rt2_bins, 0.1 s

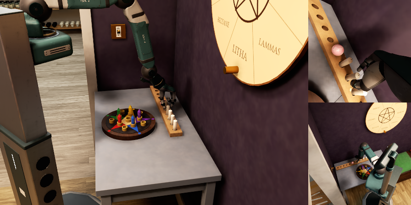R 547 -275 74, -8 -14 -99, 95 -31 -4, 17, tips 15 25 124, 16 69 126, 7 43 74. Base. Camera -519 -1062 782, 68 57 -46, 64 -77 1

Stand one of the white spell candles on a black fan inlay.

0 128 128 125 128 128 128 233 128 128 128 128 128 128 128 128 128 128 128 128
